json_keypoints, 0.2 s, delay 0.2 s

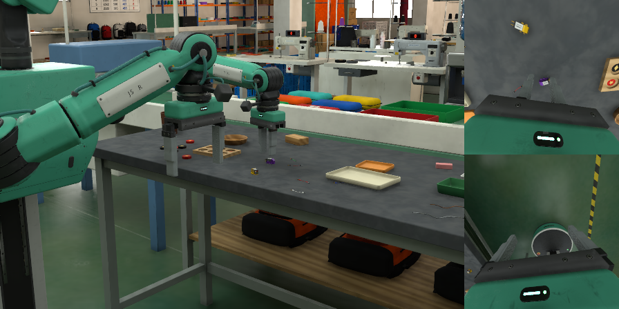R 624 39 173, 0 0 -100, 0 -100 0, 110. L 334 618 46, 0 0 -100, -97 23 0, 33. Camera 1403 -721 458, -65 72 -24, 74 67 -1
{"right": {"points": [624.0, 38.8, 293.4, 623.8, 103.5, 173.3, 623.8, -26.5, 173.5]}, "left": {"points": [334.1, 618.3, 166.5, 308.4, 624.5, 46.5, 359.7, 612.2, 46.5]}}

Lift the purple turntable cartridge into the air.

{"right": {"points": [623.9, 38.7, 293.4, 623.9, 103.6, 173.4, 623.9, -26.4, 173.5]}, "left": {"points": [333.5, 625.4, 167.0, 318.2, 646.8, 47.0, 348.3, 603.5, 47.0]}}
